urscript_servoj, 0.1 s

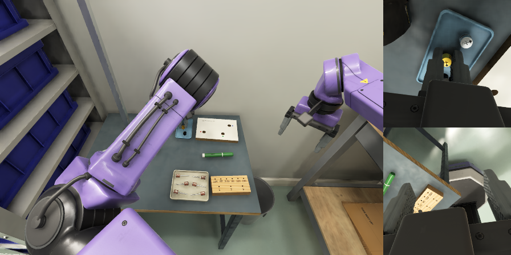R joints 113 -4 65 49 92 104 -166, 587 30 196, 0 0 -100, 0 -100 0, 94. L joints 117 -3 -39 83 64 -61 13, 529 451 24, 0 0 -100, 74 -67 0, 14. Torso joints 615. Camera 112 52 611, 53 44 -72, 64 -77 0
servoj([1.9657, -0.0781, 1.1271, 0.8478, 1.6030, 1.8220, -2.8991]) # right
rq_move(0) # right
servoj([2.0419, -0.0598, -0.6835, 1.4451, 1.1155, -1.0641, 0.2274]) # left
rq_move(218) # left
set_torso([0.615])

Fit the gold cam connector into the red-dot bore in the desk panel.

servoj([2.0453, -0.0604, -0.6845, 1.4458, 1.1145, -1.0675, 0.2296]) # left
rq_move(255) # left
